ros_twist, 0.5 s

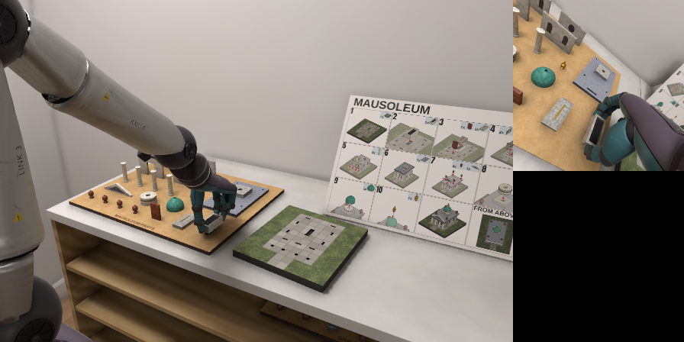R 491 11 40, 0 0 -100, 100 0 0, 49, tips 15 14 124, 24 78 125, 6 78 125, -10 40 60, -21 39 55. Base. Camera -121 -458 486, 79 46 -40, 50 -86 0

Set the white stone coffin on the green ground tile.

twist: {linear: {x: 0.092, y: -0.186, z: 0.051}, angular: {x: 0.00, y: 0.00, z: -0.07}}
gripper: {position: 0.035}
thumb: {thumb_x: 0.000, thumb_y: 0.000, thumb_z: 0.000}
index: {index_x: 0.000, index_y: 0.000, index_z: 0.000}
middle: {middle_x: 0.000, middle_y: 0.000, middle_z: 0.000}
ring: {ring_x: -0.001, ring_y: 0.003, ring_z: -0.005}
little: {little_x: 0.000, little_y: 0.003, little_z: -0.005}
cmd_vel: {linear: {x: 0.000, y: 0.000}, angular: {z: 0.000}}
